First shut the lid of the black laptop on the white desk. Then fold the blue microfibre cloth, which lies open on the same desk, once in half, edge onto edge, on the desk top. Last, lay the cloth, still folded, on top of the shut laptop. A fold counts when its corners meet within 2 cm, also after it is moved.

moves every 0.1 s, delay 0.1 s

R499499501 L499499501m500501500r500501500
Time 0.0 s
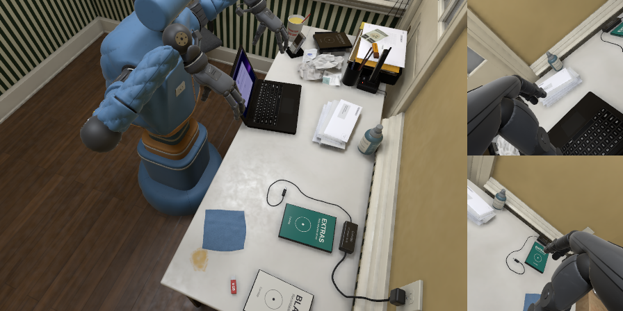C556 R494651398500600500593500463096t517487622i529606624m506607625r482607621e419637358 L536671498500600500407500537096t517513622i529394623m506393625r482393621e526644582

R504502505502498499500t500506502i499494501m500494500r501494500 L498499498500504500500t500499500i500501500r500504500
R512507511504495496500t500511502i499489501m500488500r501488500 L495499494501509500500t500490503i500505502m500503501
R521512517506493494500t500512501i499489501m500488500r501489500 L493500490501514500500t500498501i500502501m500503500
R527517521508491492500t500512500i499488500m500488500r501489500 L491500489501517500500t500499501i500502501
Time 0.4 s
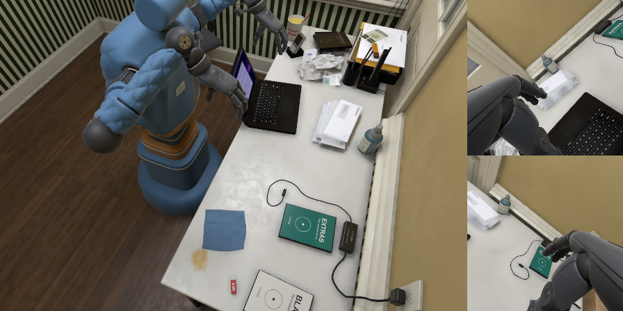C556 R499654402505600506595497469081t517498624i528595625m506596625r483596621e421639358 L535671495500600501412499548094t517507624i529397625m506396625r482397621e527644582

R530520524510490491500t500510500i499488500m500488500r501488500 L490501490501519500500
R531522525510489491500t500511500i499489500m500488500r501489500 L490501490501519500500
R531525525510489491500t500512500i499489500m500488500r501488500 L489501491501519500500t500501500
R532526525510490491500t500510500i499488500m500488500r501488500e515517498 L489501492501519500500
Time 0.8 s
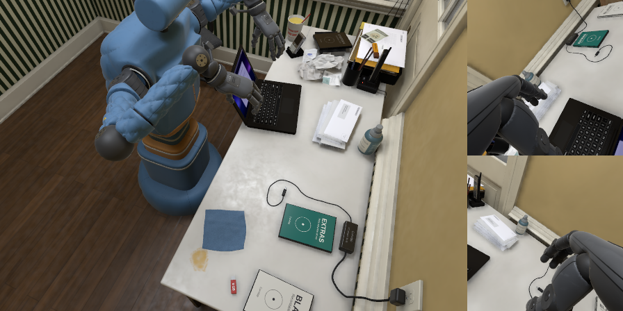C556 R513664413515597521598489483053t517511624i527581625m506581625r484582621e427646356 L531672491501600503430498571095t517509623i529398625m506397625r482397621e528647581

R531527525509490491500t500510500i499489500m500488500r501488500e518517500 L488502493501518500500
R531528524508491492500t500509500i499494500m500495500r500495500e520519501 L487503494501518500500e502504497
R530530523508492492500t500499500r500496500e522521502 L486503495501519500500e502504498
R529531523508492493500t500508498i499493498m500496499e524522504 L485503496501519500500
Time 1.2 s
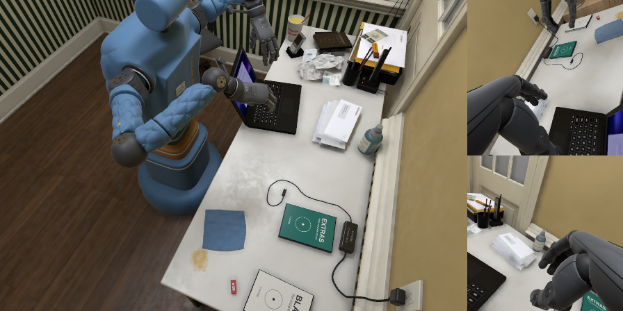C556 R527676424521591536598479495034t517521624i526571625m506572625r485572621e435654356 L526674488502600505452497588095t517509623i529398625m506397625r482397621e529649580

R529532523508492493500t500502500i500499500m500498500e524522505 L485504497501519500500
R529533522507493493500t500506499i500497500m500498500e525524507 L485504498501518500500
R528534522506493494500t501513497i500494499m500497499 L485504500501518500500
R527535521506494495500t500500501i500501500m500500501 L485505502501519500500
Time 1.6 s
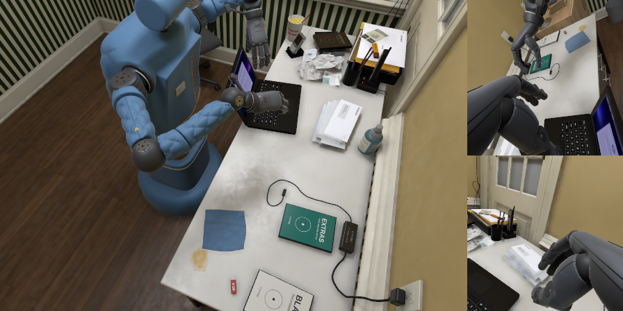C556 R540691434524584548596471503023t517528623i525566624m506569624r485570621e446664359 L520676487504600506479495598095t517509623i529398625m506397625r482397621e530651580

R527535521505495495500t500496501m500501500 L486506504502519500500
R526536520504496495500 L486505504502519500500
R525536520504496496500 L485505504501518500500
R525537520503497497500i500501500 L485506504501518500500
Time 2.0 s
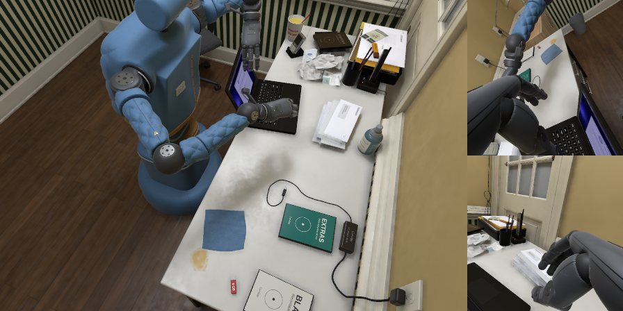C556 R552707443525579556593465508028t517524624i526569625m506570624r485570621e456675366 L514679488506600507507493599095t517509623i529398625m506397625r482397621e530655579

R524537519502498497500 L485507505502519500500
R523538519502498498500 L486507505502519500500
R522536518502499498500 L487507506501518500500
R520533516 L487507508501518500500
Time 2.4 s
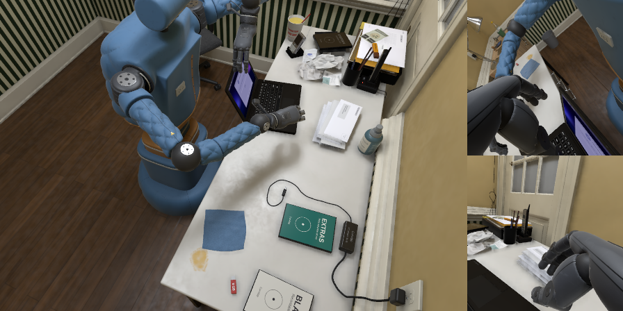C556 R563723452526577559592461510029t517524623i526569625m506570624r485570621e466686375 L508683490508599507535491593095t517509623i529398625m506397625r482397621e532659578

R516531513500500499500 L488508510502519500500e501506500
R513528511 L488508510502519500500
R510524509 L489508511502518500500
R508520508 L490509512502518500500
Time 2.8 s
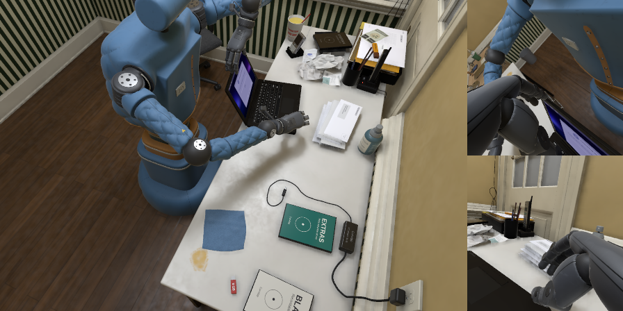C556 R569736457526576559591461510029t517524623i526569625m506570624r485570621e472691384 L504687495510599507560489579095t517509623i529398625m506397625r482397621e532662578

R505514505 L492509512501519500500
R501505502 L493509512501519500500
L493509512502518500500
L493509512502518500500
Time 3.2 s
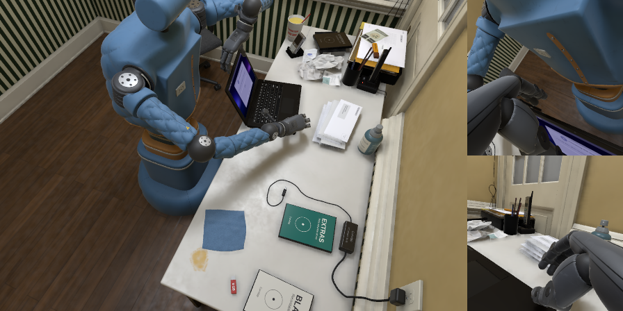C556 R571740458526576559591461510029t517524623i526569625m506570624r485570621e474692387 L501691500512599505580487559095t517509623i529398625m506397625r482397621e532666578

L495510513502519500500
L496510514502518500500
L497509513501516500500
L498507511501514500500
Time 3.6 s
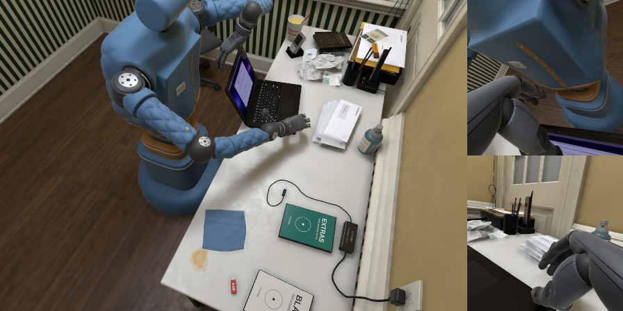C556 R571740458526576559591461510029t517524623i526569625m506570624r485570621e474692387 L499696506513599504592486536095t517509623i529398625m506397625r482397621e532670578

L498504508501509500500e499501501
hold
hold
R498499501
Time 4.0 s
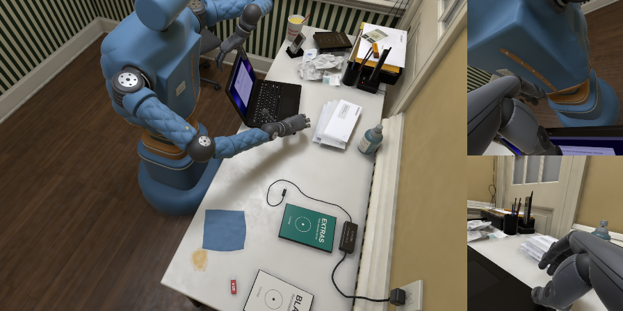C556 R571740458526576559591461510029t517524623i526569625m506570624r485570621e474692387 L499697508513599504595486528095t517509623i529398625m506397625r482397621e532670579

hold
hold
hold
R496497501 L498498499
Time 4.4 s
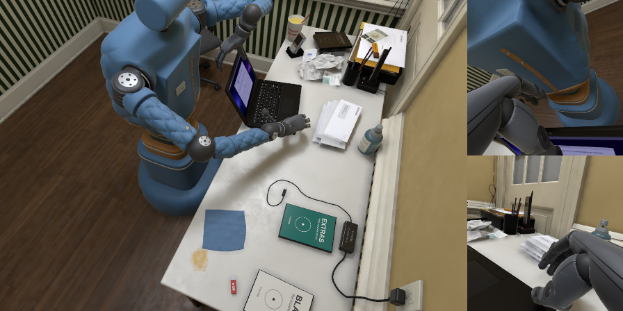C556 R571740458526576559591461510029t517524623i526569625m506570624r485570621e474692387 L499697508513599504595486528095t517509623i529398625m506397625r482397621e532670579

hold
R497498501 L498498500
hold
hold
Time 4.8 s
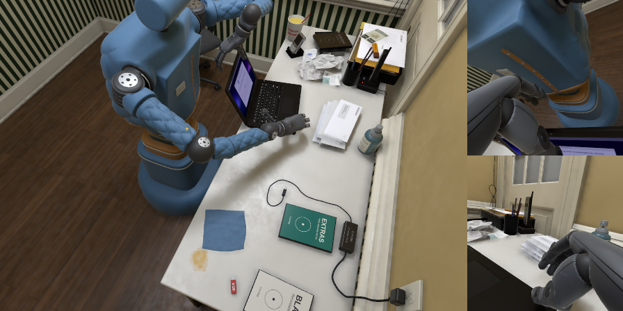C556 R571740458526576559591461510029t517524623i526569625m506570624r485570621e473693387 L499697508513599504595486528095t517509623i529398625m506397625r482397621e532670578

R498504499
R498510498
R498511499
R498509500
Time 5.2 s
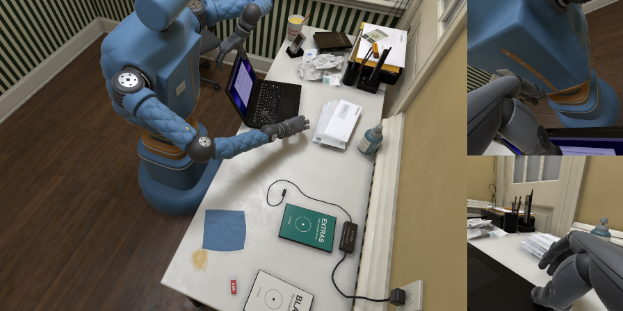C556 R571744457526576559591461510029t517524623i526569625m506570624r485570621e474693388 L499697508513599504595486528095t517509623i529398625m506397625r482397621e532670578

R498508501
R497509501t499499500
R498508501
Rt497495501
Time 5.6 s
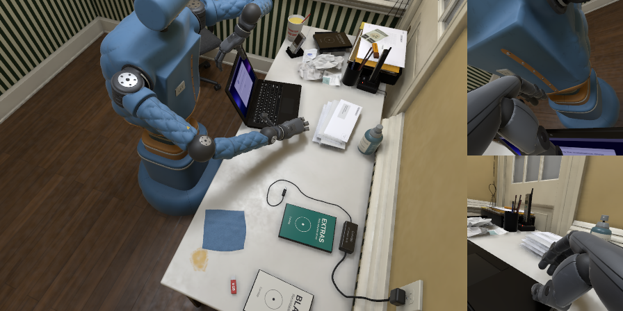C556 R571745457526576559591460510024t520529622i526569625m506570624r485570621e474694388 L499697508513599504595486528095t517509623i529398625m506397625r482397621e532670578

Rt496493501
Rt495492502
Rt494491502 L500501499
L506509497
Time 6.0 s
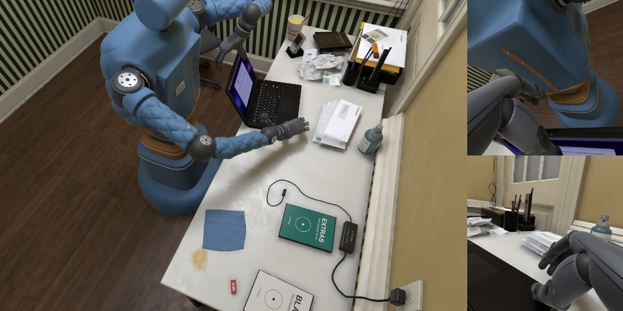C556 R571745457526576560591460510024t519528623i526569625m506570624r485570621e474693389 L499697508513599504595486528095t517509623i529398625m506397625r482397621e532670578

Rt493490501 L513517495
Rt493489501 L517519495
Rt493488501 L518515495
Rt493488501 L522505495
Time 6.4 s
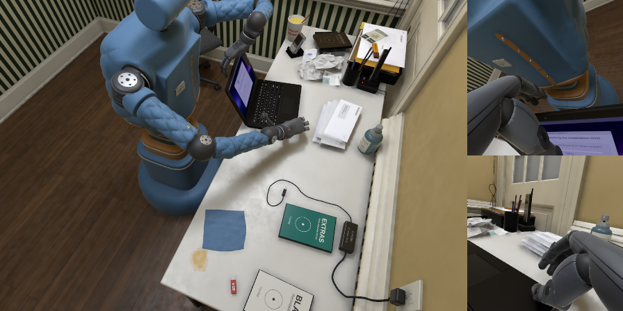C556 R571745458526576560591460510025t518528623i526569625m506570624r485570621e474693389 L506705506513599504595486528095t517509623i529398625m506397625r482397621e532675578

Rt493487501 L527496494500499499500
L535488492500497498500
Rt494485502 L542483490500495498500r501509503
Rt494484502 L545486490500493498500r501511503e504490490
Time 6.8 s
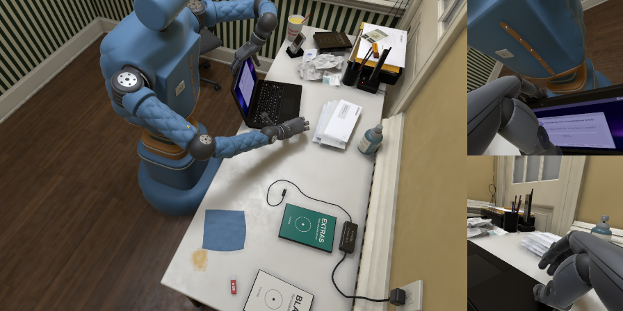C556 R571745458527576559591460510024t516529622i526569625m506570624r485570621e474693389 L519701503514599504595485528095t517509623i529398625m506397625r482389618e533674575

Rt495482502 L547491490501492498500r501512504e504491489
Rt495480502 L548497490501491497500r501513504
R496508500t496479502 L548502490501491497500r501514504
Rt496479502 L546509491501492497500r502517504
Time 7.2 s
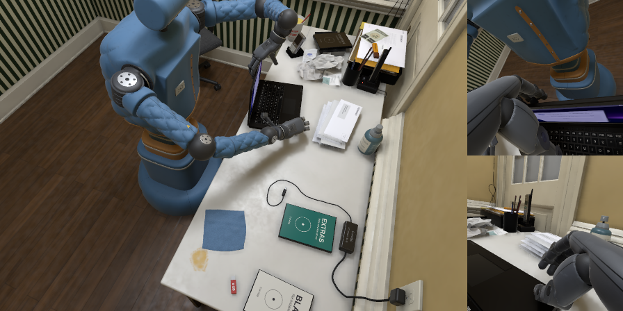C556 R571745457527576559591460510024t515529623i526569625m506570624r485570621e475693389 L538699499515599505592484536095t517509623i529398625m506397625r482390619e535672569

Rt497478501 L543515491502492497500r502517504
Rt497477501 L536518493502492496500r502517504
R495507499499500502500t496477501 L529518495502492496500r502516504
R494499488497502503500t496477501 L524518497502492497500
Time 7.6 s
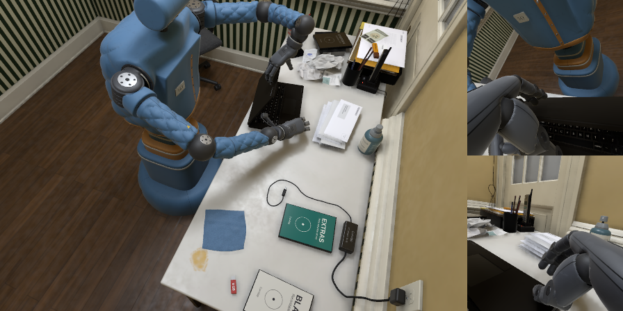C556 R571744457527576559591460510026t517527623i526569625m506570624r485570621e475693389 L553705496516598507589482543095t517509623i529398625m506397625r482397621e536674564

R494490475494505505500t496476501 L521519498502493497500r501513503
R496487463491508507500 L519521498503494497500e501503493
R498485460489509509500t497492499e494479484 L519524498503494498500r501512502e501504492
R499485461489510509500t502513500e498474488 L520527498502493498500r501510501
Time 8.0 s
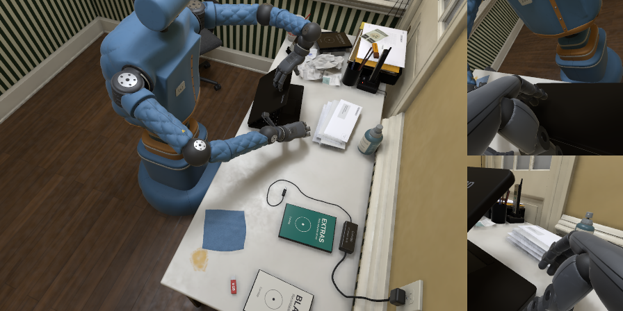C556 R570740442524585547595471504048t513504624i526569625m506570624r485570621e470689381 L562713494516598509585481549095t517509623i529398625m506397625r483400622e537675561

R497488463488511509500t503518499 L519532499502492498500
R492492462488511510500t503516499 L517536499502492498500r501508501
R485493461488510510500 L515538499502492498500
R475494461489510509500 L512537500502493498500r501506501
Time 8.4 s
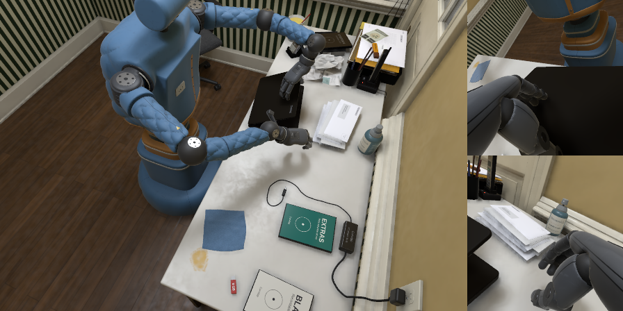C556 R567737425517595528598484493030t516522623i526569625m506570624r485570621e467679375 L569727493516598510580481557095t517509623i529398625m506397625r483401622e537681558

R467495463490509508500 L509534501502495499500r500505501
R463496464491508507500 L506527501502497499500r500504501
R462496465492507507500 L504521501r500503501
R462497465493505506500 L502516501m500502501r500498500
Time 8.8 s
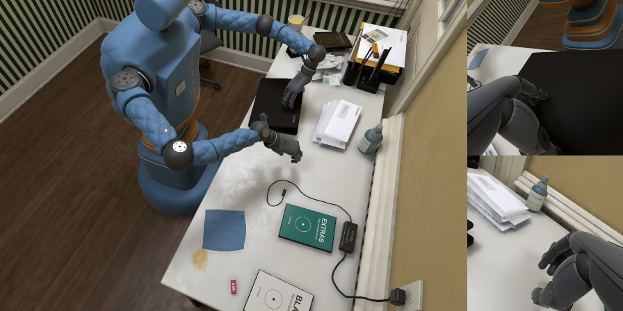C556 R552735408510599513598493481030t516523623i526569625m506570624r485570621e457674366 L572737493515598511577481561096t517509623i529398625m506395624r483405623e536686556

R463497464494504505500 L501513501r499494499
R464497462495504504500 L501510501r499493498
R464496462496504504500e468491484 L500508501m500503501
R464497462497503504500e465492485 L500506501
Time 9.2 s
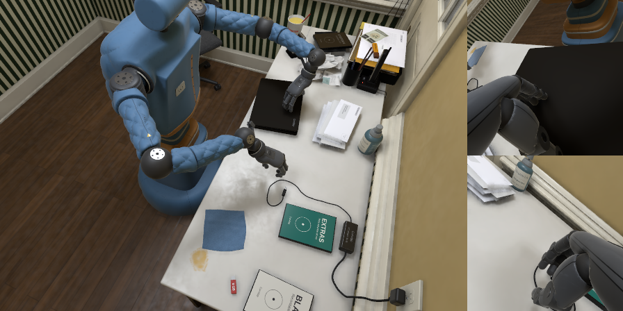C556 R536735391504600505597497475030t516523623i526569625m506570624r485570621e442670357 L573740493515598511577481561096t517509623i529398625m506395624r482398621e536687555

R464496463498502503500e462495487 L500506501m500504502
R464496463498502502500e460497489 L500506501
R466496465498501501500 L500507501
R479499479499501501500 Lm500504502
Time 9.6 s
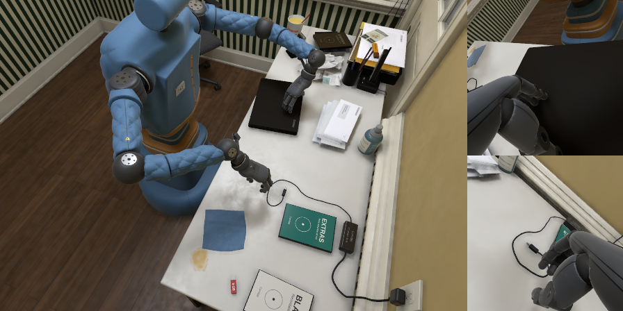C556 R520733375502600501596499473030t516523623i526569625m506570624r485570621e424669352 L573742493515598511577481561096t517509623i529398625m506396624r482397621e536687554

R493499493
L501505502
hold
Lm500504501
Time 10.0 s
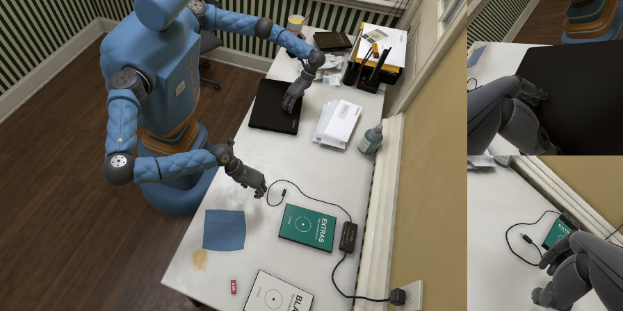C556 R519733372501600501596499472030t516523623i526569625m506570624r485570621e422669352 L573742493515598511578482560095t517509623i529398625m506397625r482397621e536687554

hold
R501499501
R502499501
hold
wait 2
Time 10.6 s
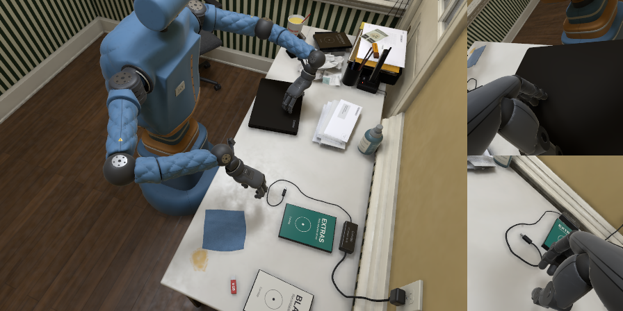C556 R519733372501600501596499472030t516523623i526569625m506570624r485570621e423669352 L572742493515598510578482560095t517509623i529398625m506397624r482397621e536687554

L501506502
L501507502
hold
L501507502m500504502
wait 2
R491498491t500494500i501506500m500506500r499506500 L499493501502496498500t500493501i500505500m500508501r501506500
R481497480 L497480499502492498500t500487501i499511500m500512501r501512500e502489507
R472496473499500500500 L494472496500487498500t500488500i499510499m500511499r501512500
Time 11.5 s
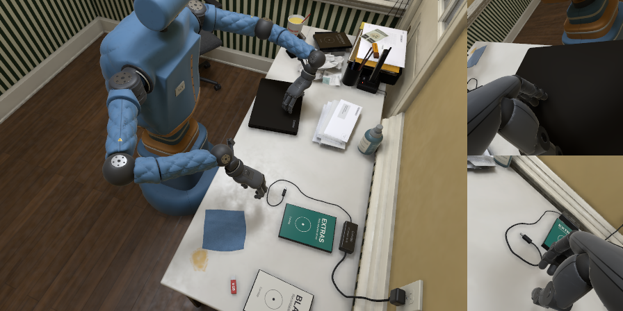C556 R517734369501600501596500472036t516520623i526573625m506573624r485573621e417669351 L573740493514598512575482563086t517505624i528402625m506402625r483401621e536686556

R468497469 L491475494499483499500t500499500i500499500m500499499r500504500
R467500467 L490482494498481500500t500488500i500506500m500504499r500503500
R468505467500501501500 L491487494498481500500t500499500i500502500m500501500
R472511471 L491491495498482501500t500486500i499509500m500506500
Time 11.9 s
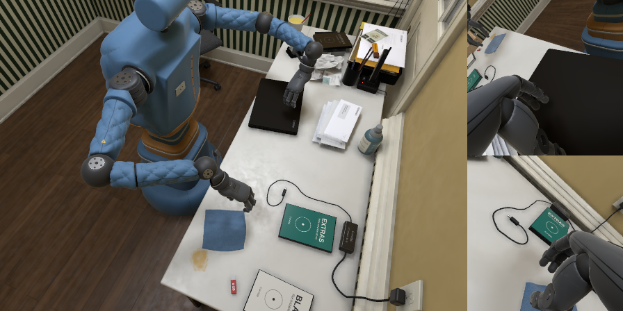C556 R504733356501600500596499472041t516517623i526575625m506576624r485576621e402670351 L569731490512598513557482580067t517493624i527410625m506409624r484410621e535684563

R477516477 L491493495497482501500t500503499i500500499m500501500
R483517483 L491495495497482501500t500495499i500503500m500503500
R488513489499500500500 L491496494497482501500t500507499i500498500m500499500
R493507494 L493498495498484500500t500505500e498499509
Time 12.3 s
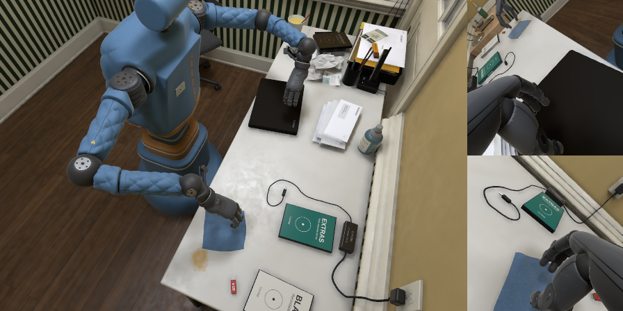C556 R495740346500600500596500471041t516517623i526575625m506576624r485576621e395671352 L565729487507599513533486593060t517490624i527413625m506412624r484411621e534684568

L494499497498487500500i500498500m500499500e499498507
L496498499
L498499500499498500500
hold
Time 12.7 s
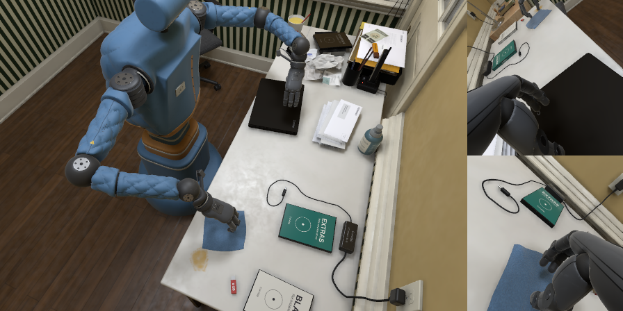C556 R494742345500600500596500471041t516517623i526575625m506576624r485576621e395672353 L563728486505599511519488597067t517495624i527412625m506411624r484411621e533684571

L499499501
R500500501 L499498501500499500500t500498500i500502500m500503500r500503500
R499507501 L498499502500496500500t500492500i499508500m500508500r501509500
R498514500 L497499502499492500500t500489500i499511500m500512500r501512500
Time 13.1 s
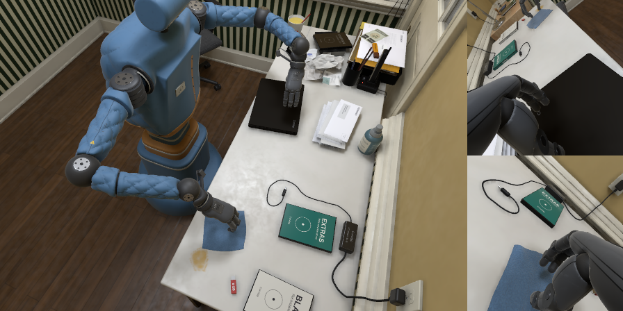C556 R494742345500600500596500471041t516517623i526575625m506576624r485576621e395672352 L563728486505599511517488598065t517494624i527413625m506413624r484413621e533684571

R498516500 L496499502498489501500t500489500i499510500m500506500r500505500
R499513500 L496499502498488501500i500503500r500505500
R499511501 L496499502498488500500t500501500i500502500m500502500r500502500
R500508502 L496499502498488500500t500501500m500501500r500503500
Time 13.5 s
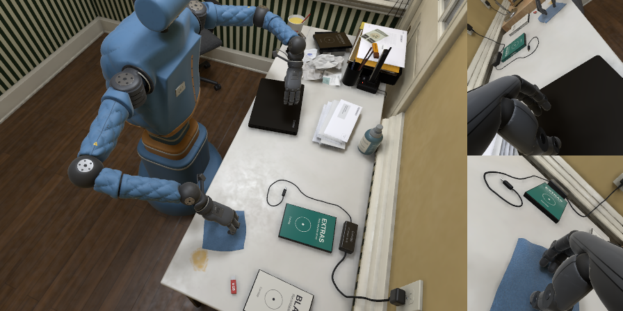C556 R493749345500600500596500471041t516517623i526575625m506576624r485576621e397673352 L562728486503599510501490600045t517483624i526423625m506421624r485422621e532684575

R504504510500501500500 L496499502498488501500t501489498i499509498m500504499
R508501520500502500500e513499498 L496499502499488501500t500498500i500501500m500502500
R512501531500502500500t501501500e518500498 L496500501499488500500t500494499i500503500m500503500
R515501538500503500500e524503498 L496500501498488500500t499504501i500496501m500500501
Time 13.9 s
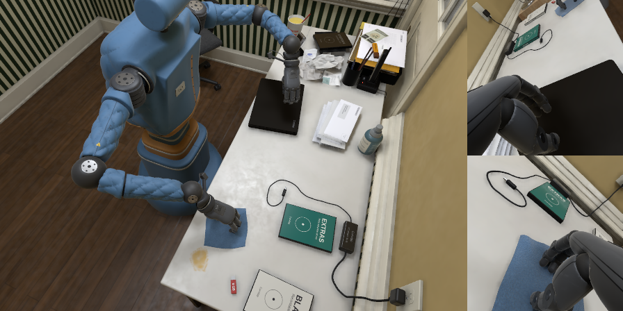C556 R496751350500600500595500470041t516517623i526575624m506575624r485576621e401673352 L560728486500600508483492598037t517479623i526427624m506424624r485424621e530684579

R517501542500503500500i500501500e527504498 L495499501498488500500t500503500
R517501544500503500500m500501501e531505499 L495499501498488501500
R517501545500504500500e534505500 L495499501498487501500
R518501545500504501500t502500501i500501501 L495499501499487500500
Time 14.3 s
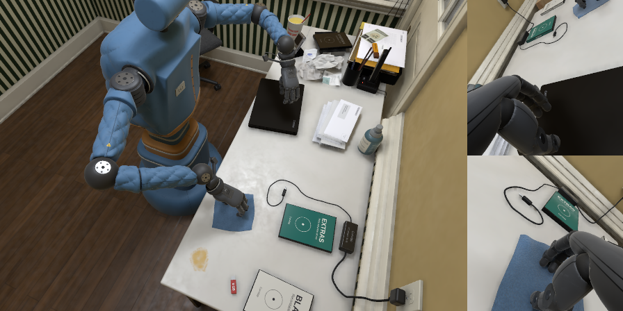C556 R504751367500600500594499465041t516518623i526576624m506576625r485576621e413674351 L559729486498600505465495593041t517482623i526424625m506424625r485424621e529685581

R518501544500503501500 L495499500499488500500
R518502544500503500500 L495499499498488500500
R517502545501503500500 L495499499498488500500
R517502545501503500500 L495499499498488501500
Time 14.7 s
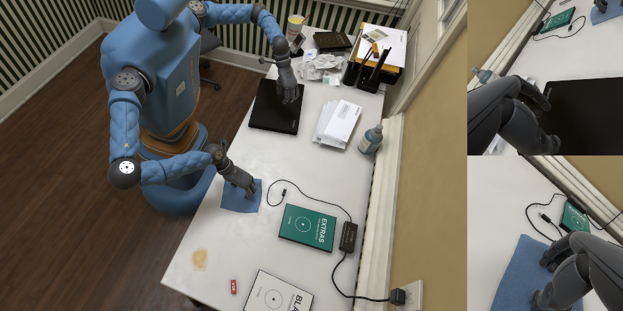C556 R512750386500600500592499461042t517518624i526576625m506576625r485576621e429678354 L557729486498600502447497585041t517482623i526424625m506424625r485424621e529686582

R517502544500504500500 L494500498499488501500
R517502545500504501500e547507519 L494500497499488500500
R517502545500503501500i500500499 L494500497498488500500
R517502544500503500500t500500499i500499499m500500499 L493500497498488500500
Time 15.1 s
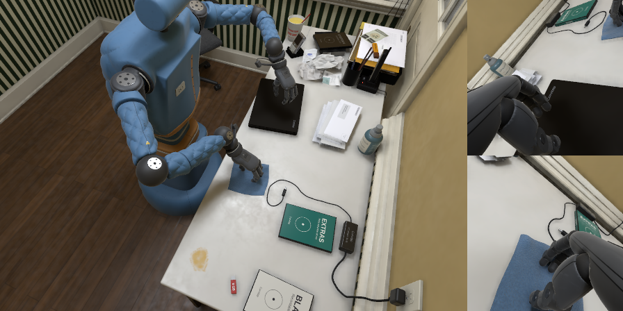C556 R520750405500600500590500456042t518518624i526576625m506576625r485576621e448681361 L555729485497600499433498574041t517482623i526424625m506424625r485424621e529687581

R517502543500503500500 L493499496499488500500
R517502541500503500500 L493499495499487501500e504502490
R514501536500503500500 L492500493498487501500e504502489
R510500529500503500500 L491501492498488500500
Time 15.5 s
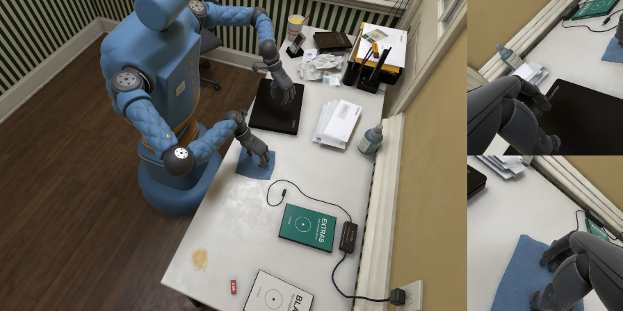C556 R528751422500600500588500452041t517518623i526575624m506576624r485576621e463684372 L552729483496600496420499560041t517482623i526424625m506424625r485424621e530688578

R505492517t500500501m500500501 L489501488499488500500
R500484505500500500500 L488502483499489500500
R497480494501496500500 L486503476499491500500
R495482488501492500500 L485504471499494500500
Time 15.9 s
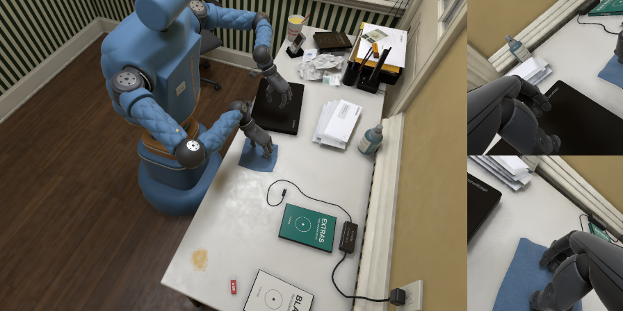C556 R530747428500600500587500451041t517518624i526575624m506576625r485576621e465682374 L548731476497600493411500545041t517482623i526424625m506424625r485424621e532692568

R495486484502489499500 L485504468
R494491481502487499500 L486505468
R493494480502487499500 L486505469e502504465
R493496481503487499500 L486506469500500500500e501503465
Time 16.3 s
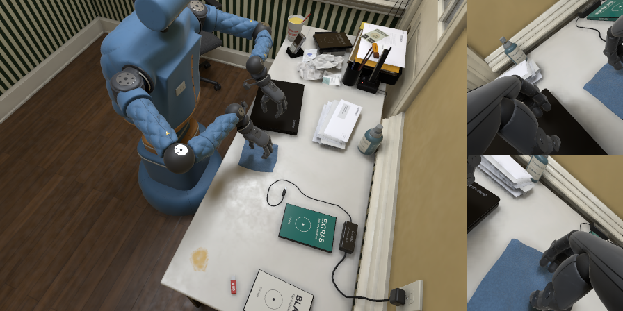C556 R528742421501600502594500466041t517518624i526575624m506576625r485576621e455678365 L542733463497600493409500542041t517482623i526424625m506424625r485424621e533696552

R493498481503487499500 L487506468e498505465
R494499481502487499500 L486508467e495506465
R494499484502488500500 L485510468
R495499487502491500500 L486511469
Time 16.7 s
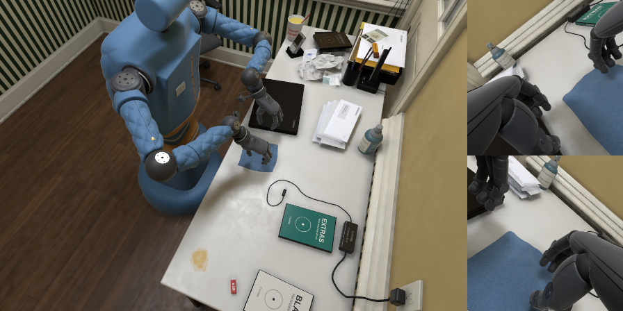C556 R525742412501600506599500486041t517518624i526575624m506576625r485576621e444676359 L536737448497600493409500542041t517482623i526424625m506424625r485424621e532698537

R497499493 L489510474
R499499498500499500500 L491508481
L495504490
hold
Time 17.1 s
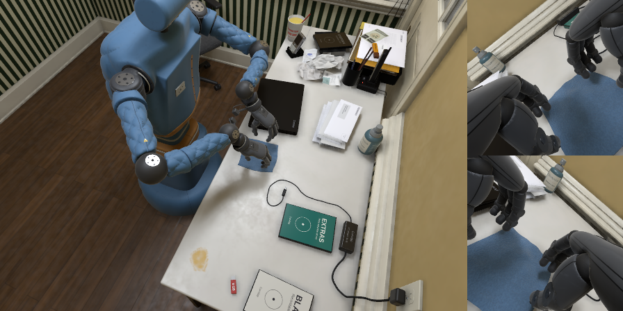C556 R524742409501600508600500492041t517518624i526575624m506576625r485576621e441675357 L532741438497600493409500542041t517482623i526424625m506424625r485424621e529700528

hold
hold
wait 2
R499498502 L500498503
hold
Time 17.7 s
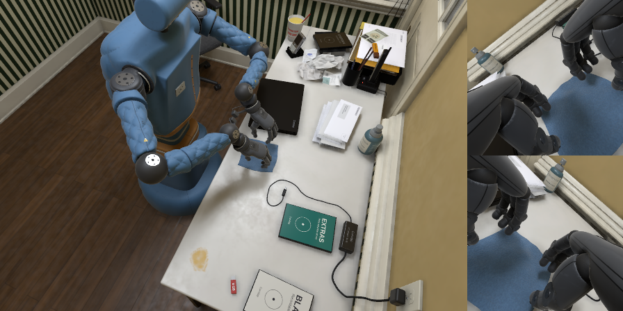C556 R524742409500600508600500492041t517518624i526575624m506576625r485576621e441675357 L532742437497600493409500542041t517482623i526424625m506424625r485424621e529700528

hold
R499499501
hold
R499500500 L500500501
R501508498499500500500 L501508500501500500500
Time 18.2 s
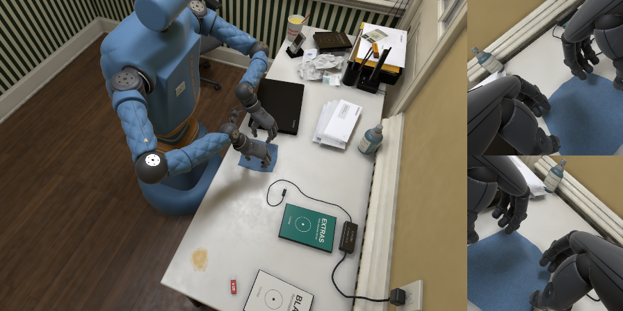C556 R524742410501600508600500492041t517518624i526575624m506576625r485576621e441676357 L532742438497600493409500542041t517482623i526424625m506424625r485424621e529700529

R502516495498500500500 L503516499502500499500
R501517496 L502517499
R500513499 L500513500e499503499
R499510501 L499511501
